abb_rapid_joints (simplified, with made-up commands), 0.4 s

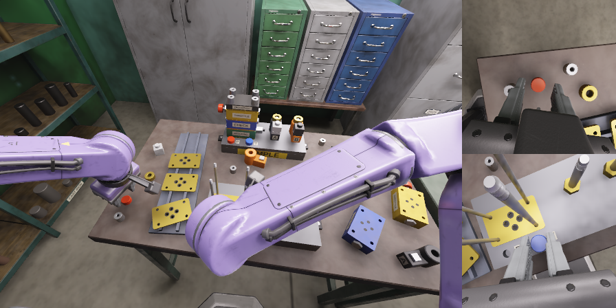R joints 120 13 84 132 -52 -108 -13, 309 0 82, 44 -11 -89, -26 -97 0, 24. L joints 169 49 12 138 -57 -85 152, 375 323 52, 12 34 -93, 94 -34 0, 42. Torso joints 642. Base. Camera 129 7 516, 67 5 -74, 8 -100 0
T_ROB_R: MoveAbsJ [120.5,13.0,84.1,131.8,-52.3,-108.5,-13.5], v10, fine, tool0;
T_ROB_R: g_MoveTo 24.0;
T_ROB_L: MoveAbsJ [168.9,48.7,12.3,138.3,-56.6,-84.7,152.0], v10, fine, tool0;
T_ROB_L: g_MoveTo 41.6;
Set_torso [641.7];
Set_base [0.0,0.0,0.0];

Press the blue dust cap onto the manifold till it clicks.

T_ROB_R: MoveAbsJ [119.7,12.9,83.3,131.7,-53.7,-108.1,-13.5], v20, fine, tool0;
T_ROB_R: g_MoveTo 1.4;
